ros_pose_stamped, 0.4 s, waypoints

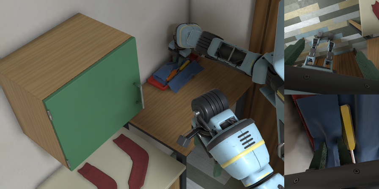R 156 -884 42, 9 -19 -98, -48 85 -21, 24. L 431 -31 414, -1 0 -100, 0 -100 0, 110. Base. Camera 747 514 1266, -19 -70 -69, -94 34 -8
right_pose: {position: {x: 0.1564, y: -0.8844, z: 0.0418}, orientation: {x: -0.252, y: 0.962, z: -0.102, w: 0.022}}
right_gripper: {position: 0.0242}
left_pose: {position: {x: 0.4307, y: -0.0308, z: 0.4136}, orientation: {x: 1.000, y: 0.001, z: -0.003, w: 0.001}}
left_gripper: {position: 0.1100}
base: {forward: 0.0000, left: 0.0000, turn_left: 0.000}

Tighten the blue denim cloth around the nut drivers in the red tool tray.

right_pose: {position: {x: 0.1550, y: -0.8810, z: 0.0411}, orientation: {x: -0.252, y: 0.964, z: -0.084, w: 0.016}}
right_gripper: {position: 0.0142}
base: {forward: -0.0002, left: 0.0001, turn_left: 0.000}
